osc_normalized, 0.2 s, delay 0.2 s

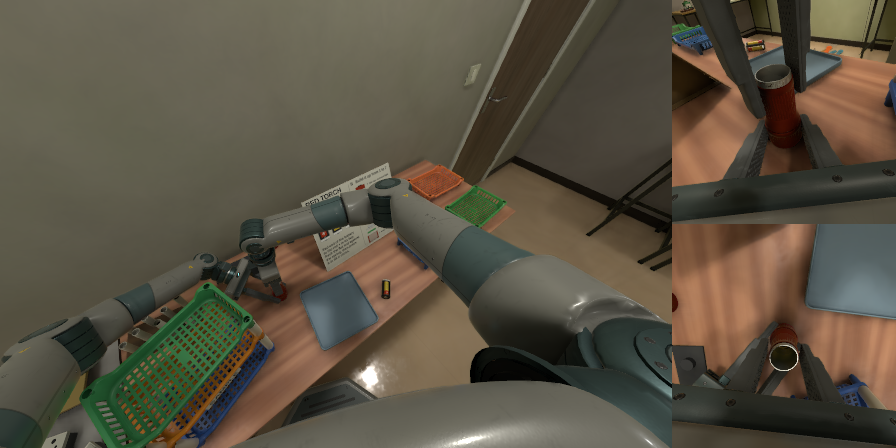R 512 88 82, 0 0 -100, -98 -19 0, 48. L 513 90 19, -35 -81 -47, -92 39 0, 48. Base. Camera 133 -18 775, 64 -17 -75, -25 -97 0

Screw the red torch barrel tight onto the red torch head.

[0.005, -0.002, -0.001, -0.005, 0.003, 0.622, 0.26, 0.000, 0.000, 0.000, 0.000, 0.000, 0.000, 0.41, 0.000, 0.000, 0.000]
